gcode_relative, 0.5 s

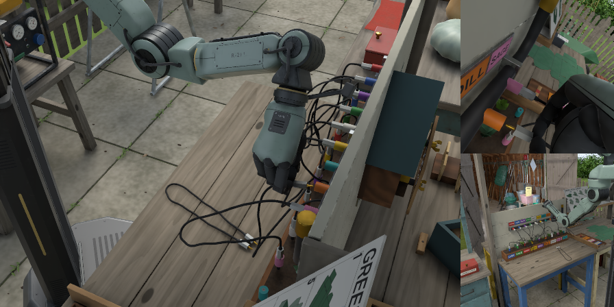R 466 -564 275, 9 -7 -99, -72 -69 -1, 0, tips 21 44 130, 26 61 131, 8 54 75, -14 51 67. Base. Camera 163 -1175 980, 21 70 -68, 96 -29 0

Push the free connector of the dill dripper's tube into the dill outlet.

G91 G1 X5.1 Y-3.5 Z0.4 A0.0 B0.0 C0.0 S0.2
